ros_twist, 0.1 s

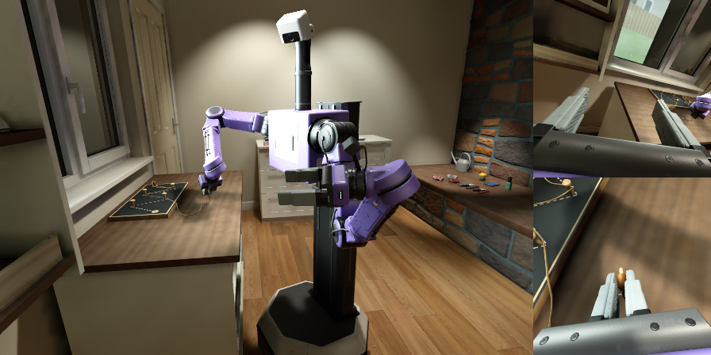R 388 -311 60, 7 -69 -72, -99 -10 0, 15. L 360 460 291, 81 -59 -7, -57 -81 15, 94. Base. Camera 626 975 473, -38 -89 -27, -92 40 -4

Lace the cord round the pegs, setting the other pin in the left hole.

right_twist: {linear: {x: 0.025, y: 0.075, z: 0.000}, angular: {x: 0.12, y: 0.01, z: 0.68}}
right_gripper: {position: 0.000}
left_twist: {linear: {x: 0.000, y: 0.000, z: 0.000}, angular: {x: 0.00, y: 0.00, z: 0.00}}
left_gripper: {position: 0.094}
cmd_vel: {linear: {x: 0.000, y: 0.000}, angular: {z: 0.00}}
